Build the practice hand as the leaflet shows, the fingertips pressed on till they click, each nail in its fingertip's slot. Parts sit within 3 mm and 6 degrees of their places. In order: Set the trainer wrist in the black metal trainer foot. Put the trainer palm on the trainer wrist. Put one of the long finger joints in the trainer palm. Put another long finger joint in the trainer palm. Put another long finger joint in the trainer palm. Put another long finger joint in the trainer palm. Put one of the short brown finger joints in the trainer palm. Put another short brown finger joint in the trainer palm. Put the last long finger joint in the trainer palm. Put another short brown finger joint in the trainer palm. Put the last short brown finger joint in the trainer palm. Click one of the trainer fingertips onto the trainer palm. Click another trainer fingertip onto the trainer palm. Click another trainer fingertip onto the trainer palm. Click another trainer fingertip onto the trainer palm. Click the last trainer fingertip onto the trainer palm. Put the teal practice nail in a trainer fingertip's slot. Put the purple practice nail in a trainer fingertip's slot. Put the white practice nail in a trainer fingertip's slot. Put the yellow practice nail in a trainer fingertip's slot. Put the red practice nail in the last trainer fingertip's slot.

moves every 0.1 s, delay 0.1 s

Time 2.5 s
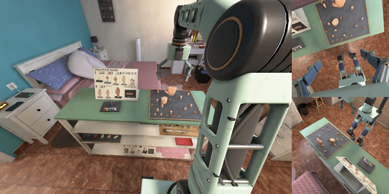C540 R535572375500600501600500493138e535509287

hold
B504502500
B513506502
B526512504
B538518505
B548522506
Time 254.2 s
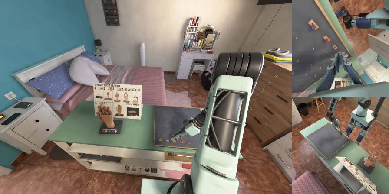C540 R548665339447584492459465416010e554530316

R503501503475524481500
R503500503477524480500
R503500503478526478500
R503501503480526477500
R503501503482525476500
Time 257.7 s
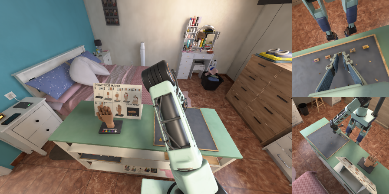C540 R550671341497593464400501510017e509541324

R500477500
R500473500500499500500
R500483500502493502500
R500494499503485505500
R500500497505477508500
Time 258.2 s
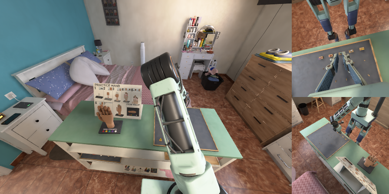C540 R550661340498594467400497498017e510533318

R500500497507471509500
R500500497508468509500
R501500497508467508500
R501500497509466507500
R501499496508466506500
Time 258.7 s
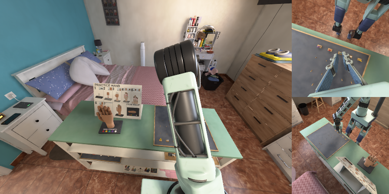C540 R550661339499598481421487441017e519523310

R500499496508466505500
R500500497508466504500
R500500497508466503500
R500499497507467502500
R500499498505474501500
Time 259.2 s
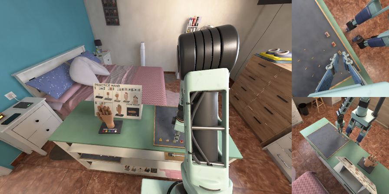C540 R550661337500600496474496404017e528516301

R500500499504483501500
R500500499502491501500
hold
hold
R500500500500500500500
hold
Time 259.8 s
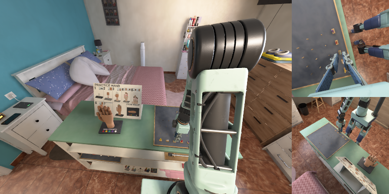C540 R550661337500600499490499400017e531514299

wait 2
R501507500
R502514501501499500500
R501518502
R501519500501499500500
R500513500
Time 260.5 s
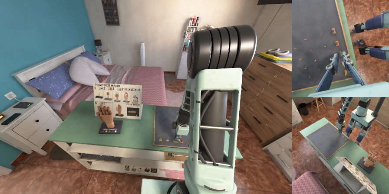C540 R551667337500600500491500400017e534518306

R500506500500500500483
R500501500500500500500
hold
R500500500
R500499500
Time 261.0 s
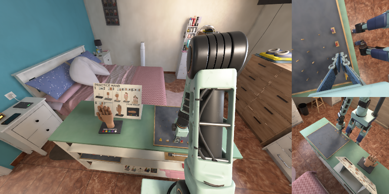C540 R551669337500600501492501400001e534519307

R500494500
R499487500
R497478501
R492471502
R480468505
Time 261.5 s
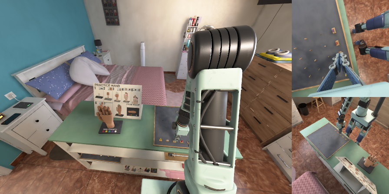C540 R550662338500600501492501400001e531514299

R467465508500499500500
R458466510
R453467512499499500500
R450468513
R449468513500499501500
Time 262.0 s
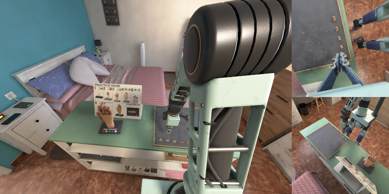C540 R529643342500600501493501400001e523508283

R450468512500499501500
R451469512500499501500
R449468513
R449468512500499500500
R449468512499498500500
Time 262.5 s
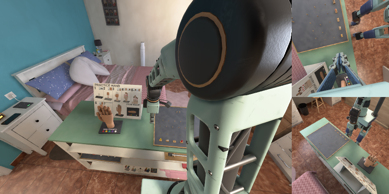C540 R502625349500600501494501400001e519507277

R450469512
R449469513500499501500
R449469512
R449471512500499501500
R447473513
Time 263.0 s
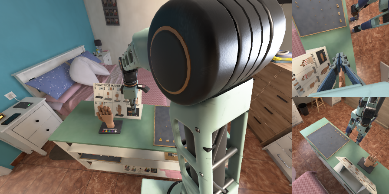C540 R474607355500600500497500400001e510510281

R445478514500499501500
R442482514
R443491514500499500500
R443497514
R448502513501499501500
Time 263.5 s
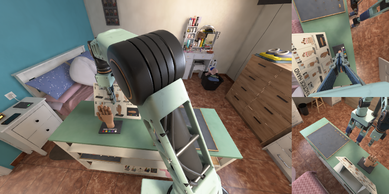C540 R444597362500600500498500400001e493523293

R457505510
R471505507
R482504505500499501500
R491502502
hold
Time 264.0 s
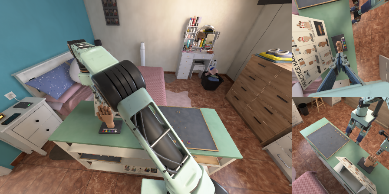C540 R426599366500600500499500400001e484533299

hold
hold
hold
hold
hold
R500505501
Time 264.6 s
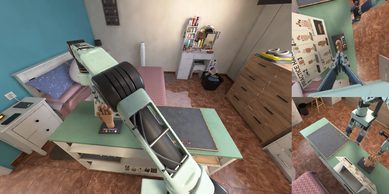C540 R426599366499600500500500400001e484533299

R500510501
R500515501
R500516500
R500515500
R500510500
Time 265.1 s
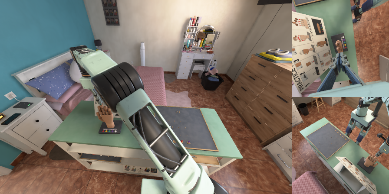C540 R426606366499600500500500400001e483534299

R500506500
R500505500
R500504500
R500503499
hold
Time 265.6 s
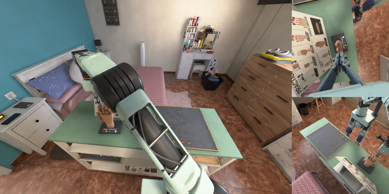C540 R426609366499600500500500400001e483534299

R500500500
hold
hold
R500500500500501500510
hold
R500500500500500500504
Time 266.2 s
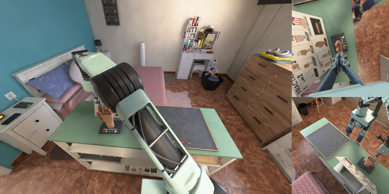C540 R426609366499600500499500400010e483534299

hold
hold
hold
hold
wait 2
R500498501
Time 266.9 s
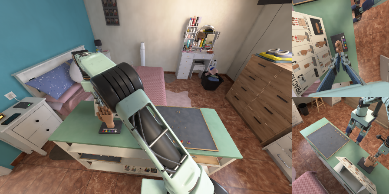C540 R426609366499600500499500400007e483534299

R500496503
hold
R500499501
R500499500
R500497500
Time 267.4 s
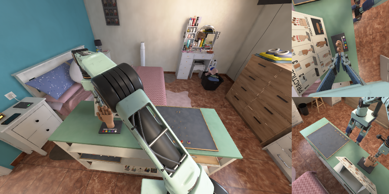C540 R426607367499600500499500400007e483534300

R500492501
R501486500
R505483499500500499500
R511481498
R524485495
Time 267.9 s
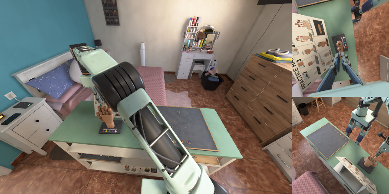C540 R429600366500600500499500400007e485532299

R538491492
R549499489499501500500
R555506488499501500509
R555513488
R555517488500501499500
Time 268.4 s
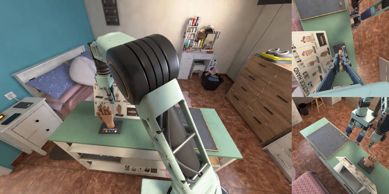C540 R455601361499600500498500400016e501516288

R553520489
R552523488
R551525488499501500500
R552525489
R552525489500501499500
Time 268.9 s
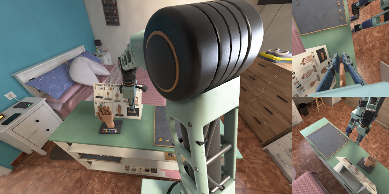C540 R484614355499600500496500400016e514509281

R551525488500501499500
R551525489
R552525489
R551525489500501499500
R552525488e507500502
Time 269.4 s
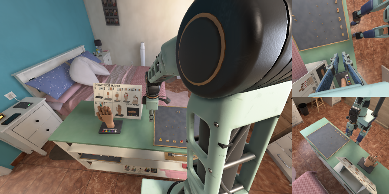C540 R512629349500600500495500400016e522507279

R552525488500501500500e506501505
R551525488
R552526489500501499500
R551525489
R552526488500501499500
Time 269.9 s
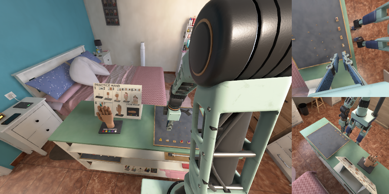C540 R541643343500600500494500400016e527508285

R551525488
R551525489
R549525489500501500500
R544522490
R536517492
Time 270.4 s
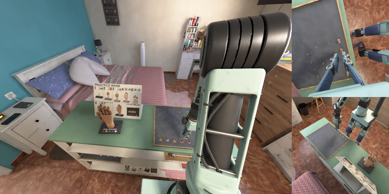C540 R568656337499600500492500400016e538514298

R525512494501500499500
R515508497
R507504499
hold
R500499500
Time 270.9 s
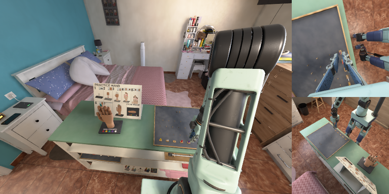C540 R576660335500600501492501400016e543516302

hold
hold
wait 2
R500507500
R501514500
R501519500
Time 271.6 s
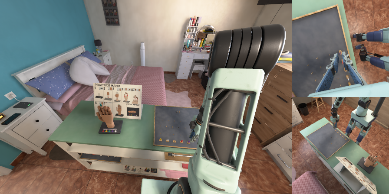C540 R576662335500600501492501400016e545518304

R500519500
R500513500
R500506500500501500484
hold
hold
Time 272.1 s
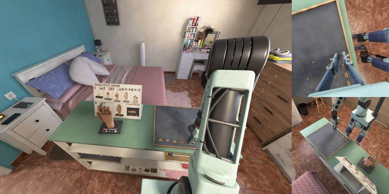C540 R576669335500600500491500400010e547521308

R500500500
hold
hold
R500499500
R500493500
R499486500
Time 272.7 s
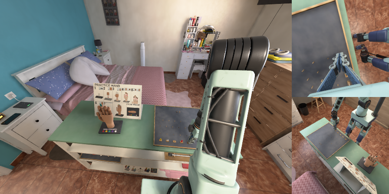C540 R576669335500600501491501400001e547520307

R497479500
R493474502
R481470505500499500500
R467468508
R456469510
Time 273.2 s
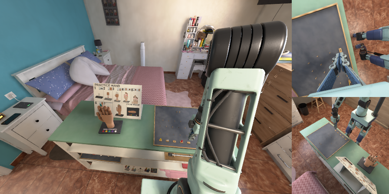C540 R570655337500600502492501400001e537512295

R451471511499499500500
R449472512
R447472512
R447472512500499501500
R448472512
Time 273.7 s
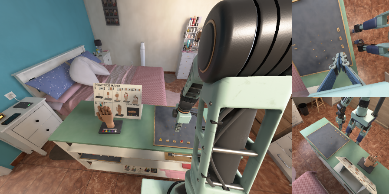C540 R542639343500600501493501400001e528507280

R449473511499499501500
R448473512
R447473512500499501500
R448474511
R448472512500499501500
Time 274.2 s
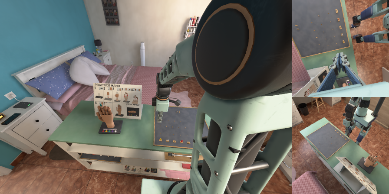C540 R513623349500600501495501400001e524506276

R448473512
R448473512500499500500
R447473512500499500500
R447474512500499501500
R447475512500499501500
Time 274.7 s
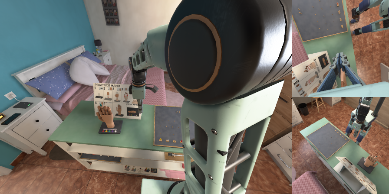C540 R485608355500600500496500400001e515508279

R447477512500499501500
R446480513500499501500
R444486513
R442491513500499500500
R444498513
